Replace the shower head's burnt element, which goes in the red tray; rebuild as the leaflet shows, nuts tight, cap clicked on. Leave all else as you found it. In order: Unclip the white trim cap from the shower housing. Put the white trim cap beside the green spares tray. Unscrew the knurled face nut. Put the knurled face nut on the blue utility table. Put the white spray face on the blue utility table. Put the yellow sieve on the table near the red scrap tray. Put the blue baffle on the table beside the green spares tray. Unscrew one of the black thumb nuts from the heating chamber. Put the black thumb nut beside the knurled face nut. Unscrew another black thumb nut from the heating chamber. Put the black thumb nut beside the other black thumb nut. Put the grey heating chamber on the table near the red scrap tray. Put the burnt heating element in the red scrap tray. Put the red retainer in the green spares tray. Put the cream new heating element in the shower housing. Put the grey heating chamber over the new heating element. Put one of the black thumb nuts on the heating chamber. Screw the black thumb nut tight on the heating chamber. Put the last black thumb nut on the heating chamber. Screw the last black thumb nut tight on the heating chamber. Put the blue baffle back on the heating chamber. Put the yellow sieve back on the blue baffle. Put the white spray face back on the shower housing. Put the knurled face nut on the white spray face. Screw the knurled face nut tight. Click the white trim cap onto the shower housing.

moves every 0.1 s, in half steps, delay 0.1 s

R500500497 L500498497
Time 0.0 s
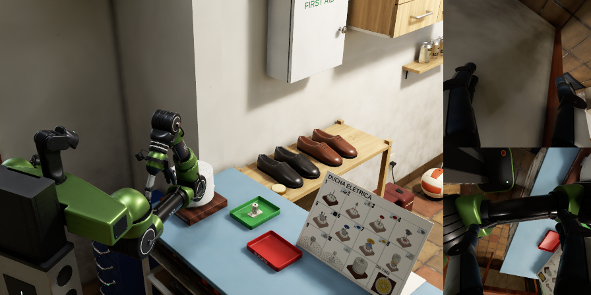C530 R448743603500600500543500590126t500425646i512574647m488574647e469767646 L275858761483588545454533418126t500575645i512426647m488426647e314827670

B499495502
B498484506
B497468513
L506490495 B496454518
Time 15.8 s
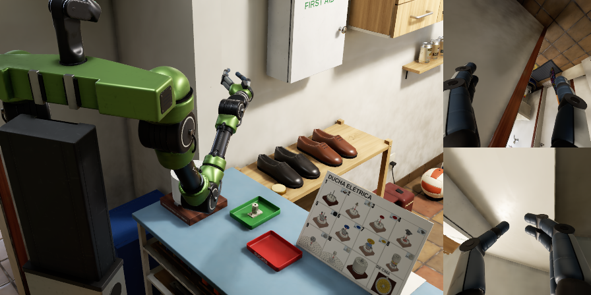C530 R510688719475477594408475469025t500478645i512520646m488520646e482740590 L289758729479588543463533413126t500575645i512426647m488426647e338727643

R485594514448502488500
R482592509448502485500
R479590504447500483500
R479586496449500482500
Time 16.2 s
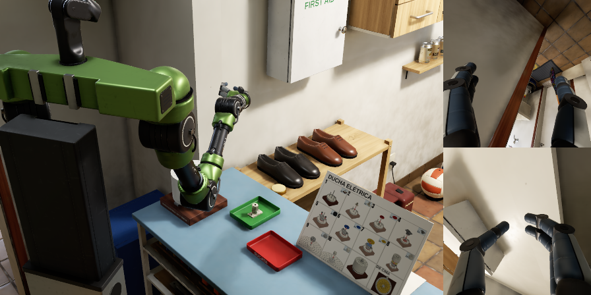C530 R508704722476506597406474478025t500478645i512520646m488520646e481739592 L289758729479588543463533413126t500575645i512426647m488426647e338727643

R479584492449498482500
R477582489449498482500
R476580484449496482500
R475576478449496482500
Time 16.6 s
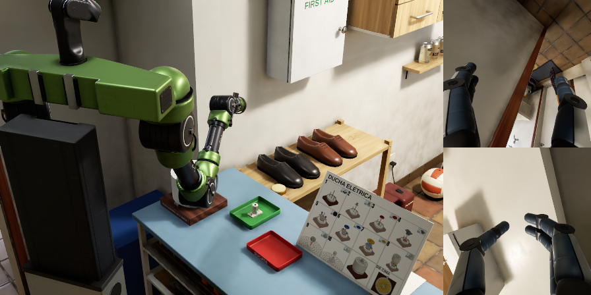C530 R504718721477534591404478484025t500478645i512520646m488520646e480738594 L289758729479588543463533413126t500575645i512426647m488426647e338727643

R472574473449494482500
R468570468448492480500
R464566464449492482500
R460562461451490481500
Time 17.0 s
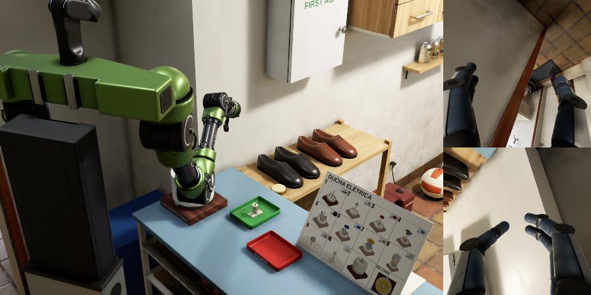C530 R499731717479560577402484486025t500478645i512520646m488520646e478737597 L289758729479588543463533413126t500575645i512426647m488426647e338727643

R456560459451490481500
R453554458451488481500
R449548456451488481500
R446542454451486481500
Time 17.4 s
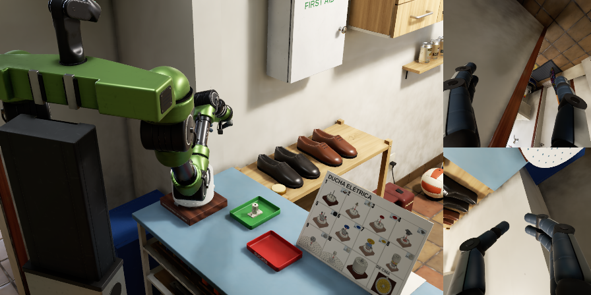C530 R492741711482580557402490484025t500478645i512520646m488520646e474735599 L289758729479588543463533413126t500575645i512426647m488426647e338727643

R442538451451486481500
R441532450451484481500
R438526449452484480500
R437520447452482480500
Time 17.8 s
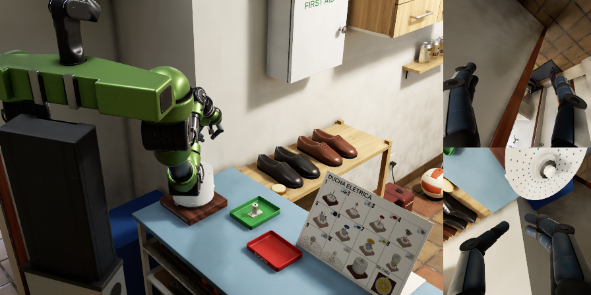C530 R483747703488594533402495479025t500478645i512520646m488520646e470733603 L289758729479588543463533413126t500575645i512426647m488426647e338727643

R434516447454482479500
R438508449458484481500
R446504454463486483500
R463500466475490490500
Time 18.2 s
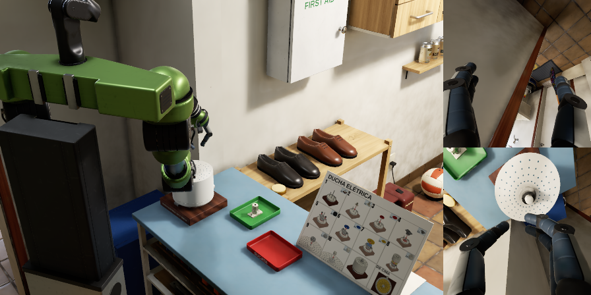C530 R473750695496600509404499470025t500478645i512520646m488520646e464731606 L289758729479588543463533413126t500575645i512426647m488426647e338727643

R480500479
hold
hold
hold
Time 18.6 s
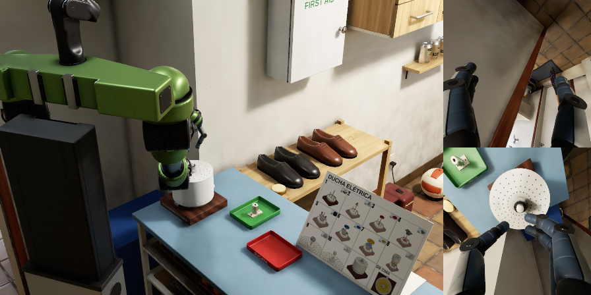C530 R470750692500600500406500467025t500478645i512520646m488520646e461730607 L289758729479588543463533413126t500575645i512426647m488426647e338727643

hold
L501498497
hold
hold
R501500497
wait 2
R500500493499500498500t500502500i500498500m500498500
R500502488t500511496i500491497m500491497
R498502485t500504499i500497499m500497499
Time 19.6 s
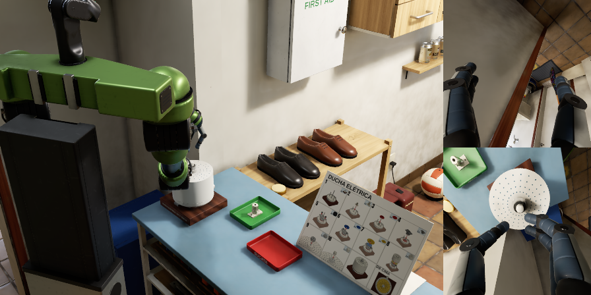C530 R470751692500600500406500467025t500478645i512520646m488520646e461730607 L289758729479588543463533413126t500575645i512426647m488426647e338727643

R498506485t500513495i500490497m500490497
R500526488t500496502i500503502m500503502
R500548493
R501562494
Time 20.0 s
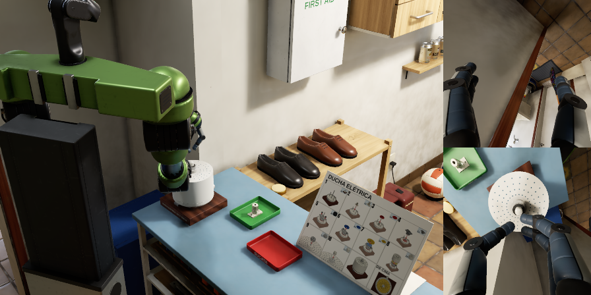C530 R469752690500600500406500467007t500488642i512513644m488513644e460731605 L289758729479588543463533413126t500575645i512426647m488426647e338727643

R502562496
R502554496t500498501
R501544497i500501500m500501500
R501532497
